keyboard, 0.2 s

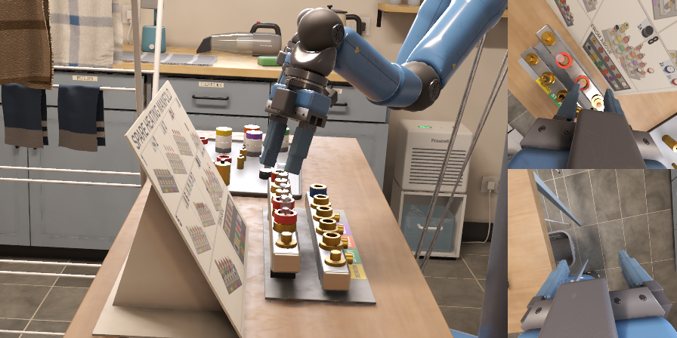R 93 385 2245, -34 94 1, 2 0 100, 94. L 60 325 1227, -25 94 -23, -67 1 74, 47. Base. Camera 1338, 1 27 96, 100 -5 0

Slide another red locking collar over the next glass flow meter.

L> a9 r1 w43 e4 z3
